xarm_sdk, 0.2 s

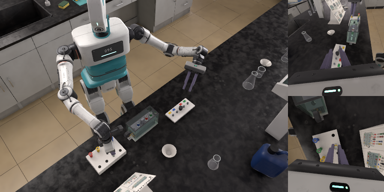R 641 -214 100, 2 10 -99, 99 -16 0, 15. L 509 370 187, 48 -66 -57, -81 -59 0, 28. Base. Camera 1233 -341 1357, -54 30 -79, 47 88 1
right.set_servo_cartesian([641.1, -213.9, 100.4, -180.0, -6.1, 81.0])
right.set_gripper_position(99)
left.set_servo_cartesian([508.7, 369.8, 187.1, -180.0, -55.2, -54.1])
left.set_gripper_position(188)
base.move(0.0, 0.0, 0.0)

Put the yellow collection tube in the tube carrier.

right.set_servo_cartesian([641.1, -213.8, 102.9, -180.0, -6.1, 81.0])
right.set_gripper_position(0)
